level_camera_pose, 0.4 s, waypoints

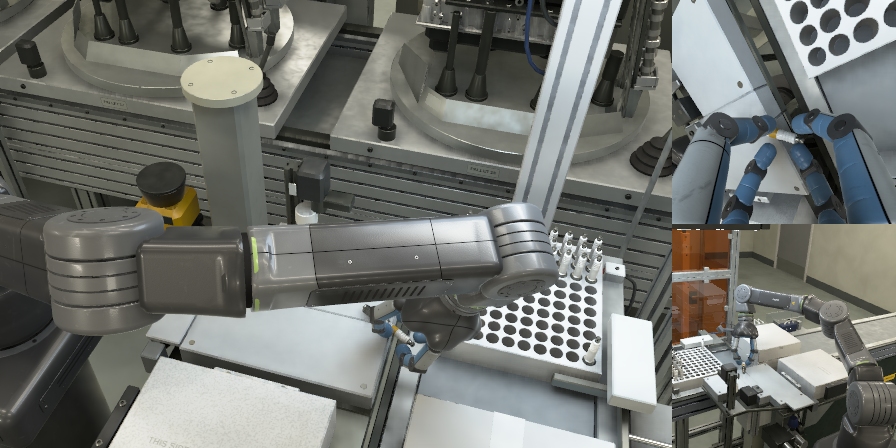R 90 679 511, -31 90 31, -5 30 -95, 27, tips 0 -22 146, 22 0 146, 0 21 146, -22 0 146. Camera 1568, 0 69 72, 100 -1 0
R523670378469590531495530405027t500500500i500500500m500500500r500500500

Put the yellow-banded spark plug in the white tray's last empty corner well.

R523671377455577545489545411027
